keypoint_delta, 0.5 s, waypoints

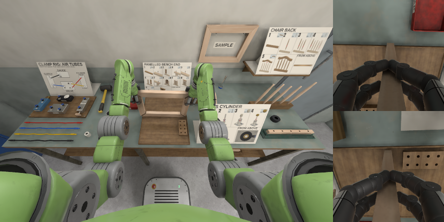R 151 588 510, -16 99 4, -1 4 -100, 0, tips 19 -4 146, 18 8 146, -18 16 146, -18 -19 146. L -203 574 511, 4 100 2, 0 -2 100, 0, tips 18 5 145, 18 -6 145, -18 -15 146, -18 20 146. Base. Head 0 54. Camera 785, 0 81 59, 100 0 0

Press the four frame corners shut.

R494496510525504489525502489t500509496i500487494m500487495r500512496 L497504509500501497500501497t500499499i500502499m500502499r500494499 B500501502 E500500
